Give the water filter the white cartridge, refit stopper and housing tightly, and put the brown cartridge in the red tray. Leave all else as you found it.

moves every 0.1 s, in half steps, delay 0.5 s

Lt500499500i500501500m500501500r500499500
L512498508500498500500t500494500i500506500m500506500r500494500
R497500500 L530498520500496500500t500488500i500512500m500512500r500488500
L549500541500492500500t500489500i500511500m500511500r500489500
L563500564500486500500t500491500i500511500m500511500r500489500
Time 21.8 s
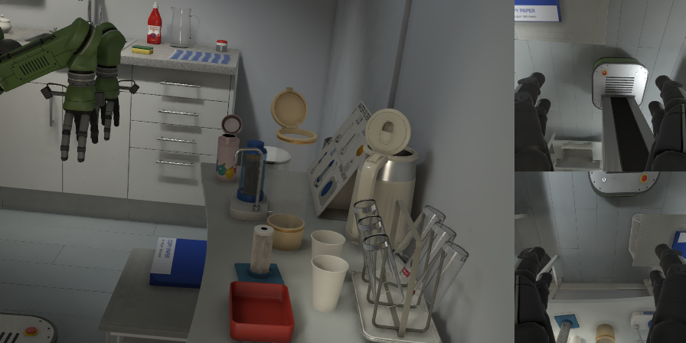C519 R406617608500600500497500600126t518426647i518574647m482574647r482426647e335582595 L402628688500600500503500400126t518574647i518426647m482426647r482574647e328586695

L565498583501482499500t500494500i500511500m500511500r500489500
L561494593501480499500t500495500i500511500m500511500r500489500
L551490600501480499500t500495500i500511500m500511500r500489500
L543486603501482499500t500493500i500511500m500511500r500489500
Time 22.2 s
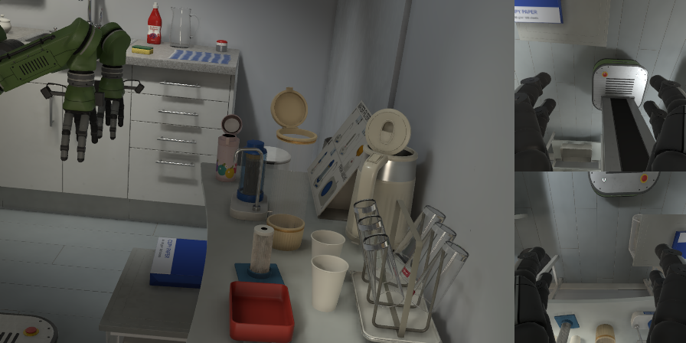C519 R405617608500600500497500600126t518426647i518574647m482574647r482426647e335582595 L408628693500600500506500400110t518563647i518437647m482437647r482563647e335585694

L539484602503484497500t500492500i500511500m500511500r500489500
L537482603503484497500t500492500i500511500m500511500r500488500
L537478603501486499500t500491500i500505500m500505500r500495500
L539474602501490499500t500491500i500505500m500505500r500495500e557466551
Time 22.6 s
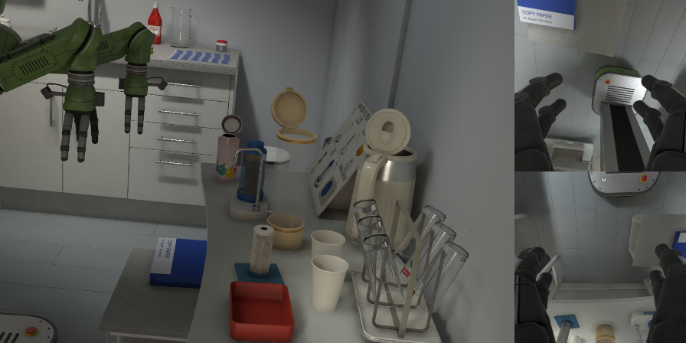C519 R406617608500600500497500600126t518426647i518574647m482574647r482426647e335582595 L422627712499600499521500402089t518555647i518450647m482450647r482550647e350584697

L540470601503494497500t500492500i500504500m500504500r500496500
L543464598503496497500t500500499
L548458592t500491499i500516497m500516497r500484497
R499498499 L551450586501502499500t500497500i500501500m500501500r500499500
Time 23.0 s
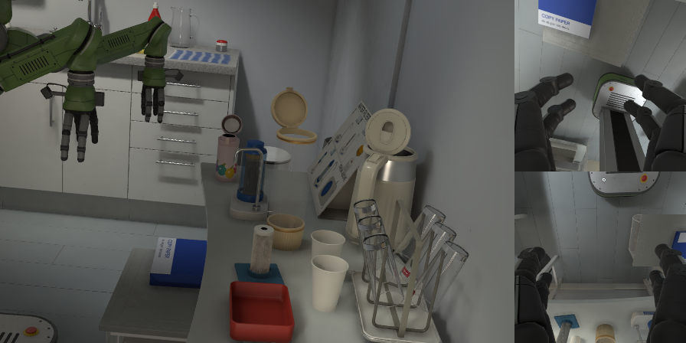C519 R405617608500600500497500600126t518426647i518574647m482574647r482426647e335582595 L431624734499600499532500405067t518545647i518462647m482462647r482538647e362580706

L545452569501506499500t500499500i500499500m500499500r500502500
L534460551503506497500t500499500i500493501m500493501r500507501
L519474529t500499500
hold
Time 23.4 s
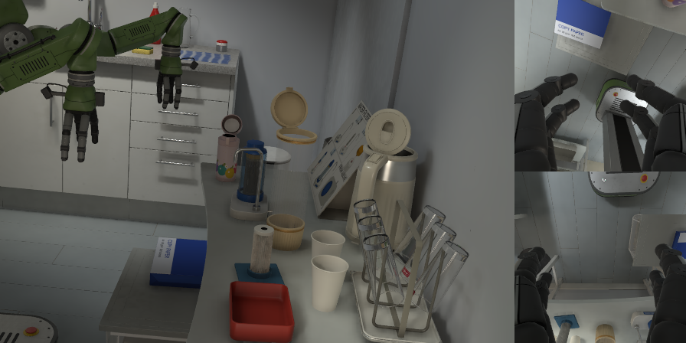C519 R406617608500600500497500600126t518426647i518574647m482574647r482426647e335582595 L441617756499600499535499406054t518538646i518468646m482468646r482531646e376570719

hold
hold
hold
hold
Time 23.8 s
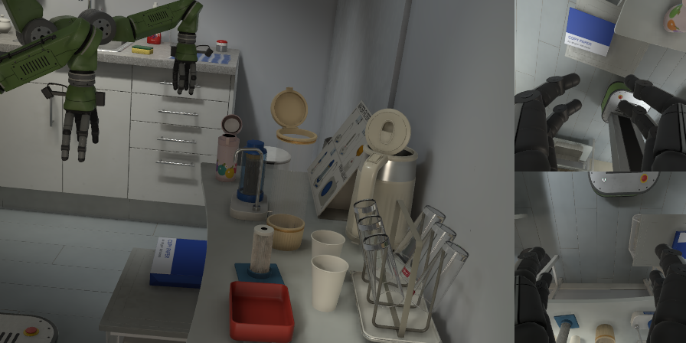C519 R406617608500600500497500600126t518426647i518574647m482574647r482426647e335582595 L449609768499600499532499405052t518534646i518467647m482467647r482533647e385561727

hold
hold
hold
hold
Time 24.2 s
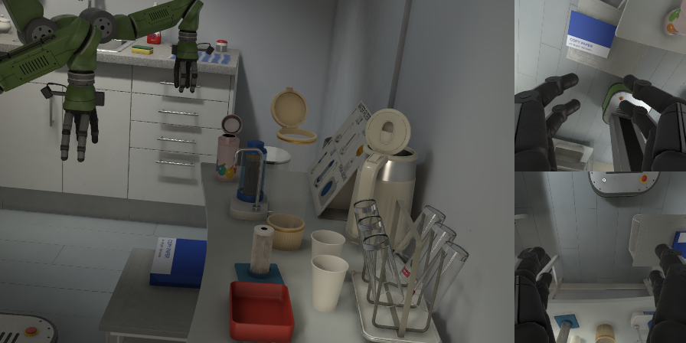C519 R406617608500600500497500600126t518426647i518574647m482574647r482426647e335582595 L449608768500600500532500405052t518534646i518466647m482466647r482534647e385561727

B503495500
L497498497 B507488500
B512480500
B516473500
B521466500
B525460500
B528454500
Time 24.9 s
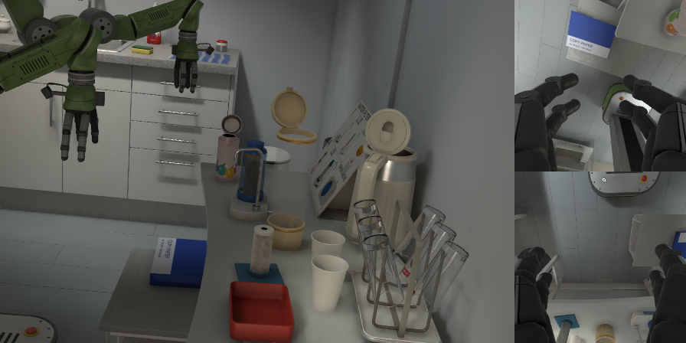C519 R406617607500600500497500600126t518426647i518574647m482574647r482426647e336582593 L449609767500600500532500405052t518534646i518466647m482466647r482534647e386561725

B530449500
B532445500
B534443500
B535442499
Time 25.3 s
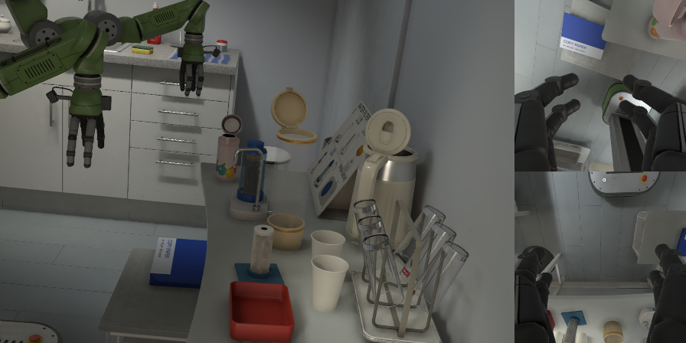C519 R414617594500600500497500600126t518426647i518574647m482574647r482426647e345582579 L458608754500600500532500405052t518534646i518466647m482466647r482534647e396561710

B536441499
B536441500
B534442500
B532445500
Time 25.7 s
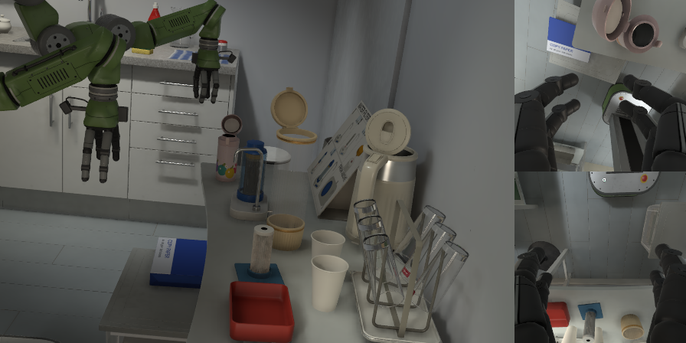C519 R429617572500600500497500600126t518426647i518574647m482574647r482426647e360582556 L472609732500600500532500405052t518534646i518466647m482466647r482534647e410561688

B531449500
B529453500
B525459500
B521465500
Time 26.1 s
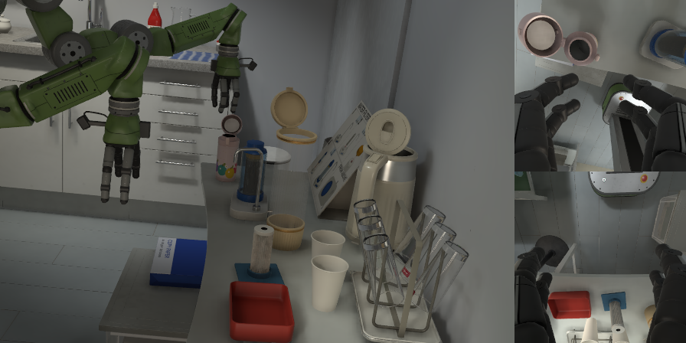C519 R445617547500600500497500600126t518426647i518574647m482574647r482426647e376582531 L489609706500600500532500405052t518534646i518466647m482466647r482534647e426561663

B517471500
B513478500
B508487500
B503494500
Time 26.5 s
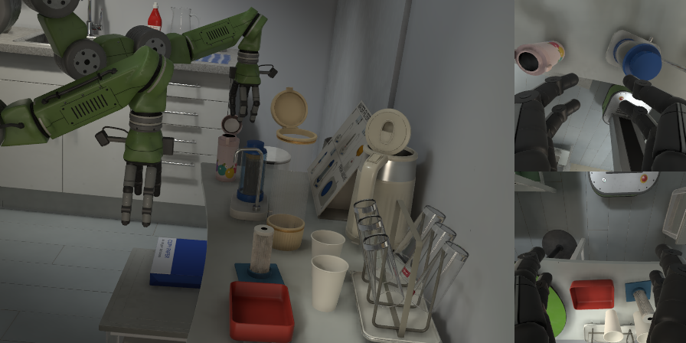C519 R459617525500600500497500600126t518426647i518574647m482574647r482426647e389582510 L502608684500600500532500405052t518534646i518466647m482466647r482534647e439561642

hold
hold
hold
hold
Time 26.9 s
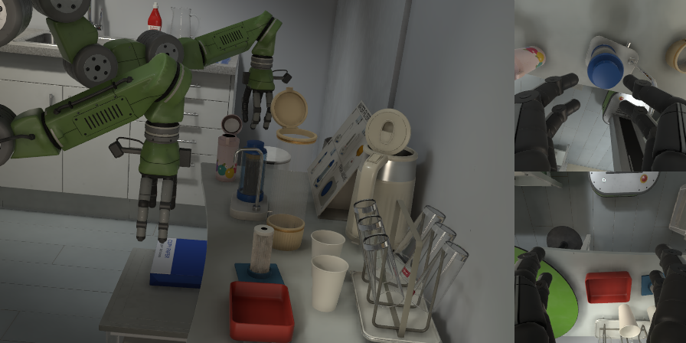C519 R466617513500600500497500600126t518426647i518574647m482574647r482426647e395582501 L510608673500600500532500405052t518534646i518466647m482466647r482534647e445561632

hold
hold
hold
hold
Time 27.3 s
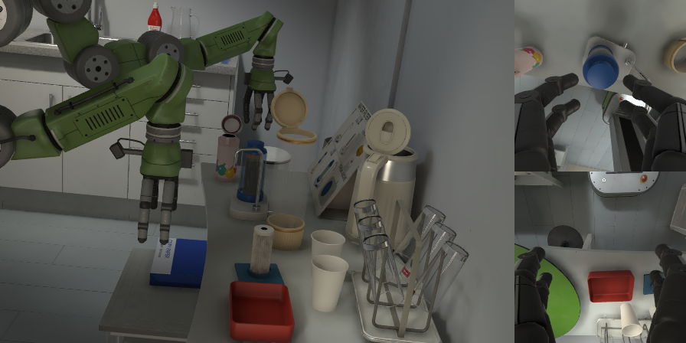C519 R466617514500600500497500600126t518426647i518574647m482574647r482426647e395582500 L509608673500600500532500405052t518534646i518466647m482466647r482534647e446561632

L497514500500504500500
L499532499500510500500i500501500m500501500r500499500
L500550497500514500500t500499500r500499500
L500558497500516500500t500499500
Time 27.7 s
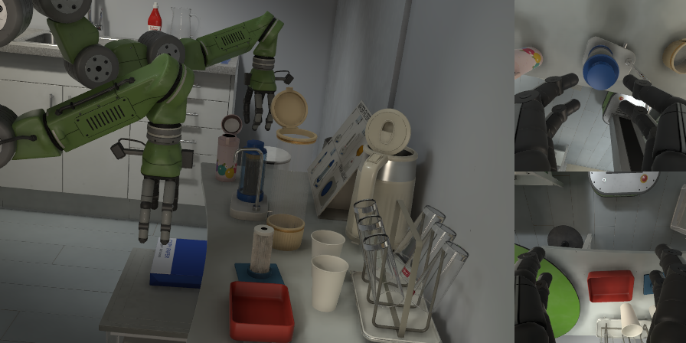C519 R466617513500600500497500600126t518426647i518574647m482574647r482426647e395582500 L510608673500600500532500405052t518534646i518466647m482466647r482534647e446561632

L498550496501512499500
L497534497501506499500
L497516497
hold
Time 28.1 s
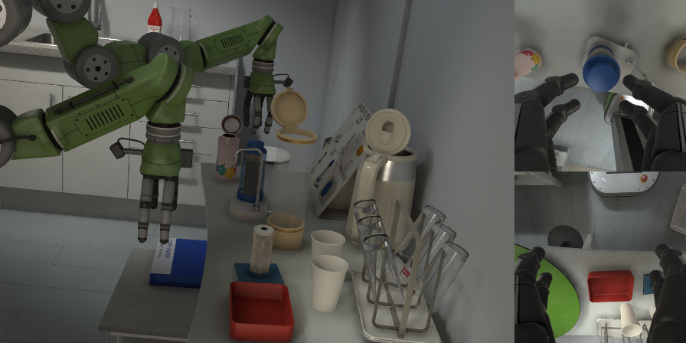C519 R466617513500600500497500600126t518426647i518574647m482574647r482426647e395582500 L510613673500600500527500404052t518534646i518466647m482466647r482533647e446564632

hold
Lt500497500i500503500m500503500r500497500
Lt500492500i500508500m500508500r500492500
Lt500488500i500512500m500512500r500488500
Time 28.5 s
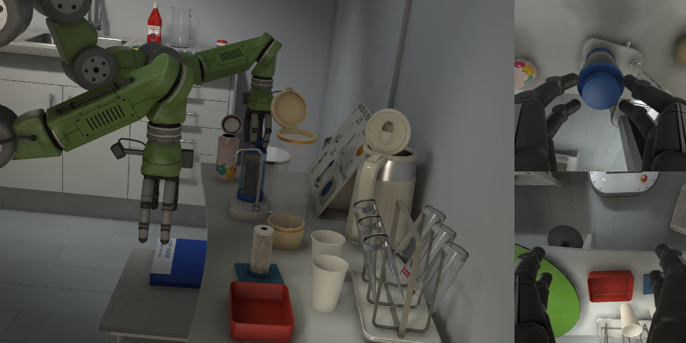C519 R466617513500600500497500600126t518426647i518574647m482574647r482426647e395582500 L510623673500600500520500402051t518534646i518467647m482467647r482533647e445569632

Lt500488500i500512500m500512500r500488500
Lt500497499i500505499m500505499r500495499
Lt500487495i500519493m500519493r500481493
L497498500t500476489i500534483m500534483r500466483
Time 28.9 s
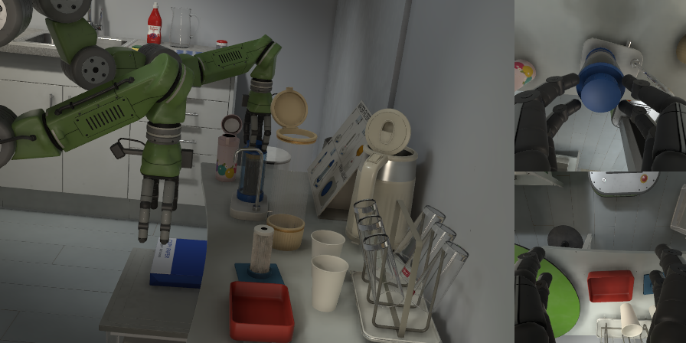C519 R466617513500600500497500600126t518426647i518574647m482574647r482426647e395582500 L510624673500600500520500402045t518530647i518470647m482470647r482530647e445569631

Lt500471486i500540478m500539478r500460478
Li500538479m500538479
Lt499473487m500537480r500462479
hold
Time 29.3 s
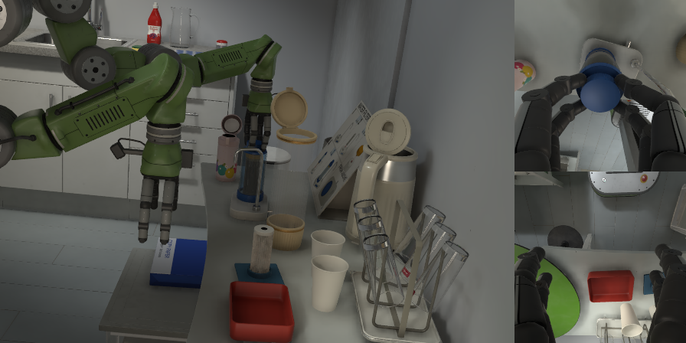C519 R466617513500600500497500600126t518426647i518574647m482574647r482426647e395582500 L510624672500600500520500402031t519524646i518477647m482477647r482523647e445569631

hold
L497498500
L497500500500494500500
L497500500500480500500
L497500500500466500500
L497500500500446500500
L497500500500434500500
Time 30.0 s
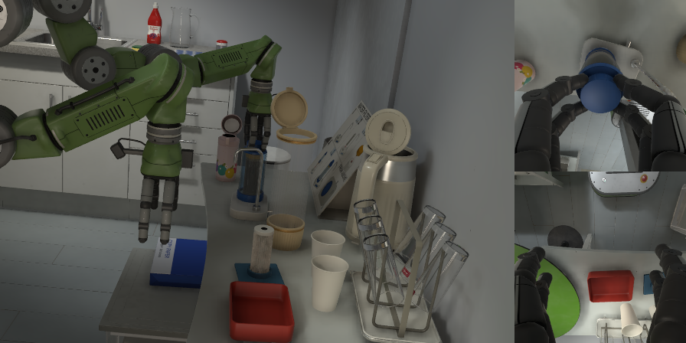C519 R466617513500600500497500600126t518426647i518574647m482574647r482426647e395582500 L510624672500600500520500402027t519522645i518479645m482479645r482522646e445569631

L497500500500454500500
hold
hold
L497500500500498500500
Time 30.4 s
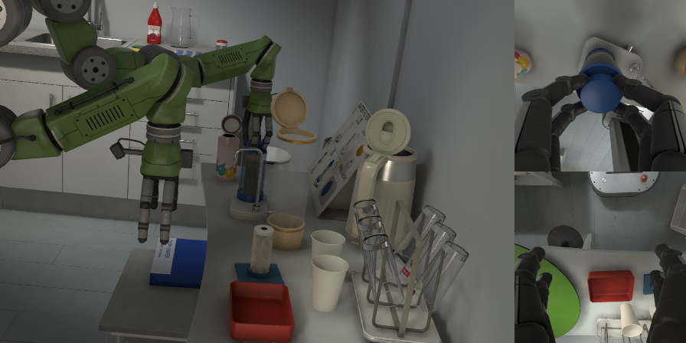C519 R466617513500600500497500600126t518426647i518574647m482574647r482426647e395582500 L510624672500600500543500410027t519522645i518479645m482479645r482521645e445570632

hold
L497500500500494500500
L497500500500472500500
L497500500500444500500
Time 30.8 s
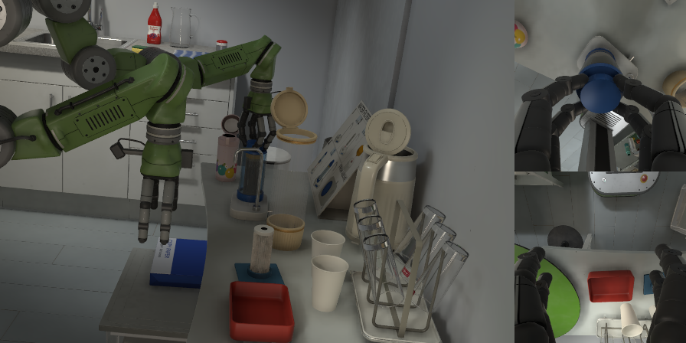C519 R466617513500600500497500600126t518426647i518574647m482574647r482426647e395582500 L510624672500600500560500420027t519522645i518479645m482479645r482522645e445571632

L497500500500420500500
L497500500500406500500
L497498500500400500500
L497498500500398500500
L499498501500398500500
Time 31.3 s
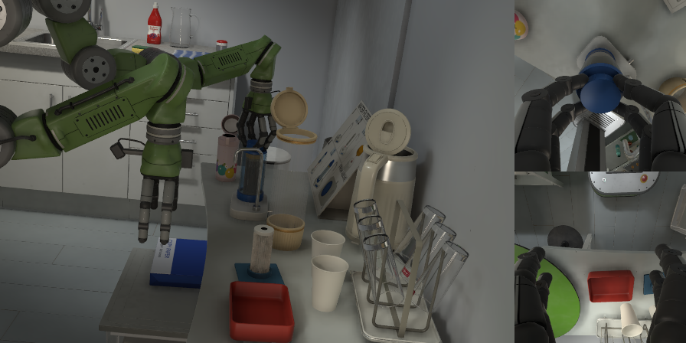C519 R466617513500600500497500600126t518426647i518574647m482574647r482426647e395582500 L510624672500600500575500434027t519522645i518479645m482479645r482522645e445572632

L497498500500398500500
L497498500500398500500
L499498501500398500500
L497498500500400500500
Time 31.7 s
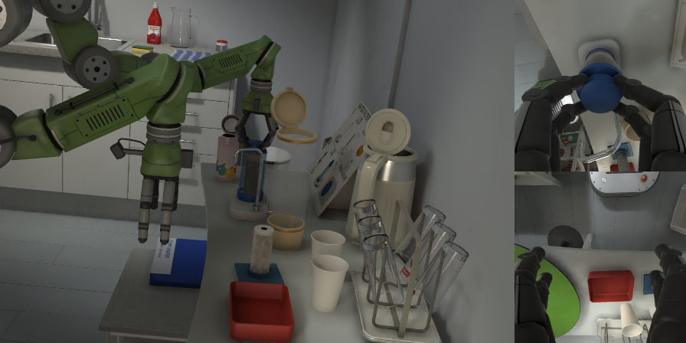C519 R466617513500600500497500600126t518426647i518574647m482574647r482426647e395582500 L510624672500600500600500501027t519522645i518479645m482479645r482521645e445575632

L497498500500398500500
L497498500500398500500
L496496502500400500500
L497496500500400500500
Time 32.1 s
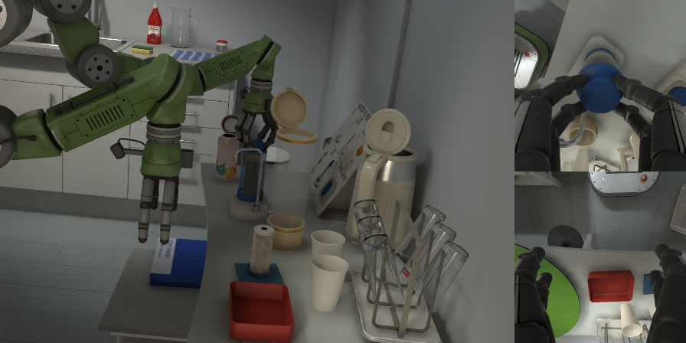C519 R466617513500600500497500600126t518426647i518574647m482574647r482426647e395582500 L510624672500600500572500570027t519522645i518478645m482479645r482521645e446578632

L497496500500398500500
L497496500500398500500
L497496500500400500500
L497496500500400500500
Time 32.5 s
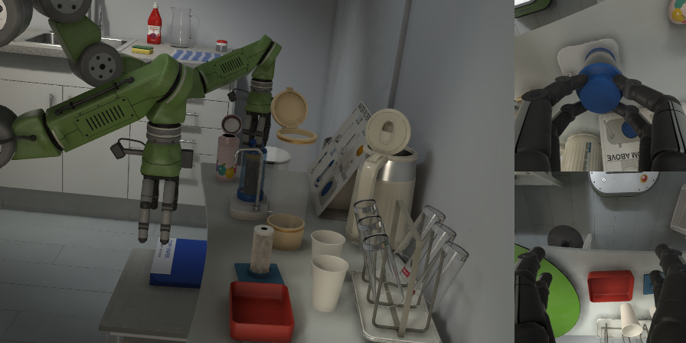C519 R466617513500600500497500600126t518426647i518574647m482574647r482426647e395582500 L510624672500600500504500600027t519522645i518478645m482479645r482521645e447580633

L497496500500400500500
L497496500500400500500
L497494500500398500500
L497494500500398500500
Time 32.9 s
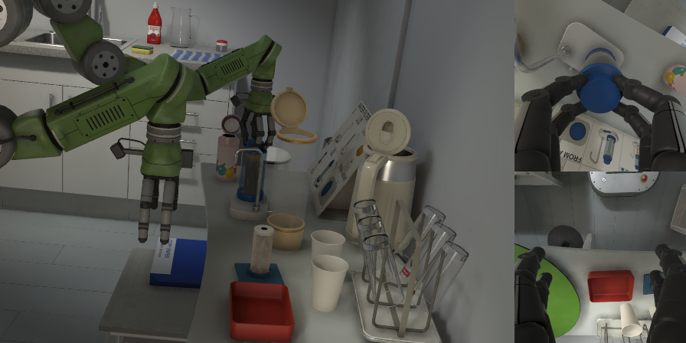C519 R466617513500600500497500600126t518426647i518574647m482574647r482426647e395582500 L510624672500600500434500575027t519522645i518478645m482479645r482521645e447582633

L497494500500400500500
L496494499500400500500
L497494500500402500500
L497494500500414500500
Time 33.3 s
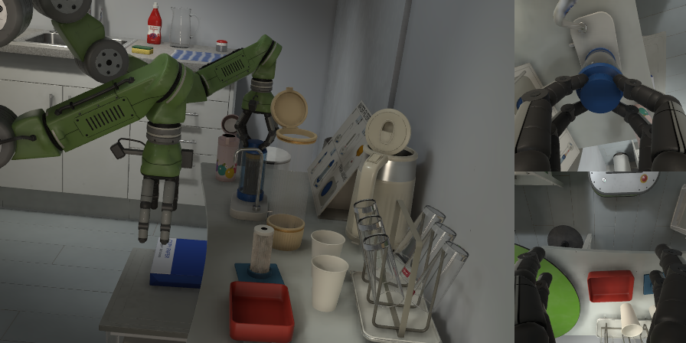C519 R466617513500600500497500600126t518426647i518574647m482574647r482426647e395582500 L510623672500600500400500509027t519522645i518478645m482479645r482521645e448584633

L497494500500432500500t499479492i501530487m501529487r501470487
L499494499501460499500t500493498i500511497m500511497r500489497
Lt500501500i500499500m500499500r500500501
Li500499500m500499500r500501500
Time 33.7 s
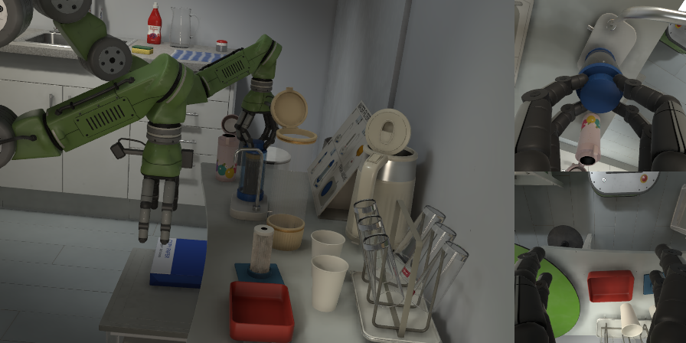C519 R466617513500600500497500600126t518426647i518574647m482574647r482426647e395582500 L510623673500600500421500439027t519522645i518479645m482479645r482521645e448585634

Lt500501499i500499499m500499499r500501499
Lt500501500i500498500m500498500r500501499
Lt500505500i500494500m500494500r500505500
Lt499506500i500493500m500493500r500506500
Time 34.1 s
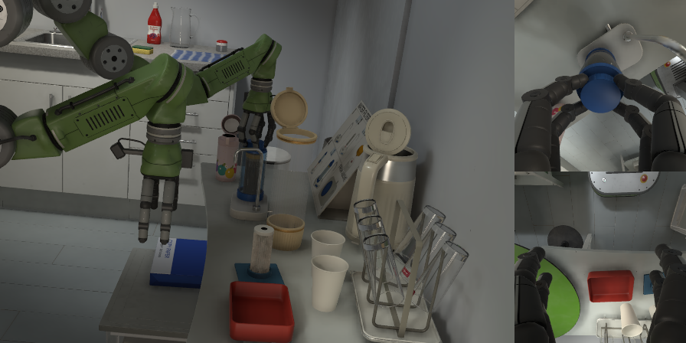C519 R466617513500600500497500600126t518426647i518574647m482574647r482426647e395582500 L510623673500600500445500416030t519524646i518477646m482478646r482523646e448586633

Lt499506500i500495500m500495500r500506500
Lt499502501m500497501r500503501
L497498497500506500500i500499501
L497498497500532500500
L497498497500564500500
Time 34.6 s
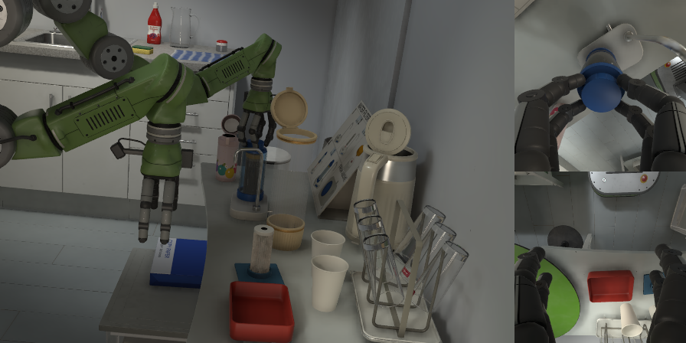C519 R466617513500600500497500600126t518426647i518574647m482574647r482426647e395582500 L510623673501600500445500417042t519529646i518472646m482472646r482528646e448585634

L497498497500590500500
L499498499500602500500
L499498499500606500500
L497498497500608500500
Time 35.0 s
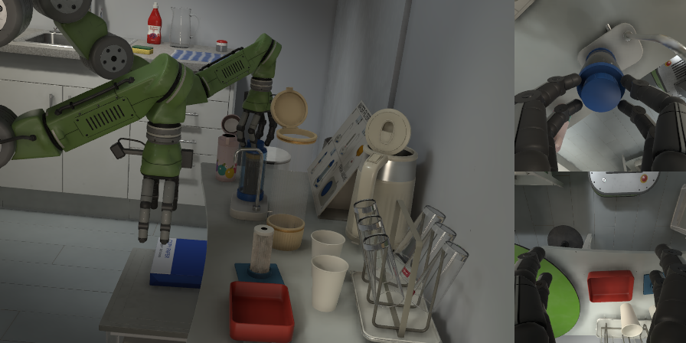C519 R466617513500600500497500600126t518426647i518574647m482574647r482426647e395582500 L510623673501600500437500423046t518531647i518469647m482469647r482531647e448585634

L497498497500608500500
L497498497500608500500
L499496499501608499500
L499498499501608499500
